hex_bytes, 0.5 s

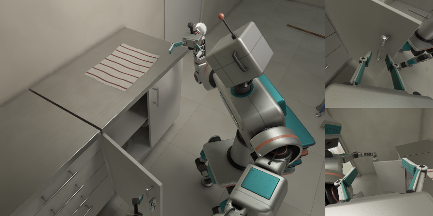R 110 784 1175, -41 7 -91, -91 3 41, 144. L -70 1158 537, 19 57 80, 97 0 -23, 50. Camera 1375, 0 71 70, 100 0 0

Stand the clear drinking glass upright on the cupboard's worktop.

8008008008008008000027497FF6F8800800800A78
